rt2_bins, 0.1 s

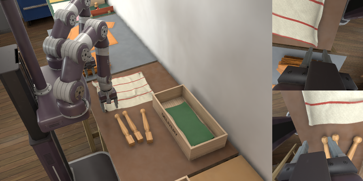R 248 -14 881, 0 1 -100, 100 1 0, 69. L 221 337 882, -1 0 -100, -100 1 1, 35. Base. Camera 64 -1060 1923, 24 71 -66, 93 -37 -6

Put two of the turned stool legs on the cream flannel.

0 135 111 129 128 128 128 54 129 128 129 128 128 128 160 128 128 128
